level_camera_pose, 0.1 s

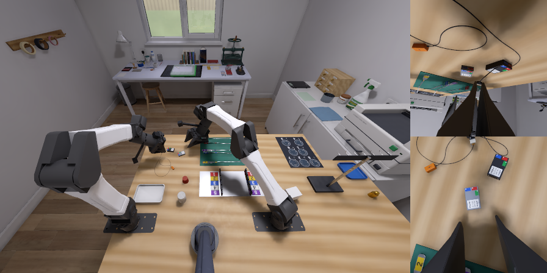R -101 582 512, -45 87 -21, -44 -1 90, 44. L -227 589 463, 61 72 32, -43 -3 90, 7. Camera 1517, 0 72 70, 100 0 0
R475646378455587479456499590044 L443647366561572532457497590007

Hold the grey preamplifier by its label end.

R474650376457587477456502590044 L442647364562572532458496591002
